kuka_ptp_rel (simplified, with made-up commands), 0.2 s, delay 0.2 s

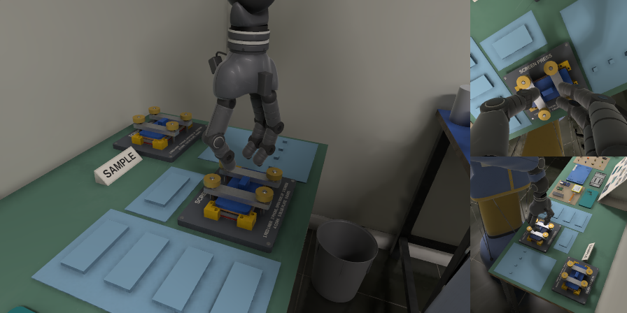R joints 126 7 -115 127 -53 18 -71, 505 97 896, 0 0 -100, 15 -99 0, 31, tips 0 -28 177, 15 26 178, -15 26 178. Torso joints 561. Camera 114 341 1157, 75 -44 -50, -49 -87 4

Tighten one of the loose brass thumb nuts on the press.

PTP_REL {A1 1.00, A2 -0.44, A3 -1.58, A4 -0.89, A5 1.61, A6 0.31, A7 -19.99}
GRIP(31.6)
